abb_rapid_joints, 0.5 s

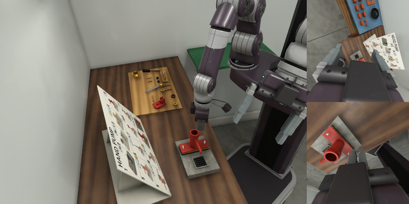R joints -11 16 37 101 -1 27 65, 391 -126 102, -2 -1 -100, -80 -59 2, 11. L joints -6 11 -5 103 0 41 36, 518 142 402, 51 -5 -86, 42 -86 29, 94. Torso joints 693. Base. Camera 909 292 815, -43 -62 -66, -78 63 -8
T_ROB_R: MoveAbsJ [-10.9,16.3,37.2,101.1,-0.5,26.6,65.0], vmax, fine, tool0;
T_ROB_R: g_MoveTo 10.7;
T_ROB_L: MoveAbsJ [-6.0,10.5,-5.5,103.3,-0.2,41.1,35.9], vmax, fine, tool0;
T_ROB_L: g_MoveTo 94.0;
Set_torso [693.5];
Set_base [0.0,0.0,0.0];

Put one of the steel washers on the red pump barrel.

T_ROB_R: MoveAbsJ [-16.4,23.0,36.7,94.8,0.0,25.2,73.0], vmax, fine, tool0;
T_ROB_R: g_MoveTo 0.1;
T_ROB_L: MoveAbsJ [-5.9,10.4,-5.5,103.4,-0.1,41.0,35.7], vmax, fine, tool0;
Set_base [0.1,0.0,0.0];
